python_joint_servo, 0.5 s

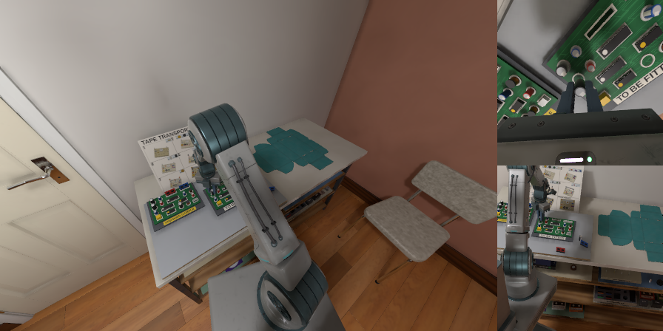R joints -27 37 -10 105 10 39 35, 538 164 73, 0 0 -100, -40 -91 0, 16. Torso joints 511. Base. Camera 3 128 727, 70 -20 -69, -27 -96 0
arm.servo_j([-0.469, 0.640, -0.183, 1.831, 0.175, 0.682, 0.603])
arm.gripper.move(0.016)
torso.move(0.511)
base.move(0.000, 0.000, 0.000)

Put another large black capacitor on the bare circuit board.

arm.servo_j([-0.468, 0.658, -0.176, 1.826, 0.178, 0.666, 0.598])
arm.gripper.move(0.000)
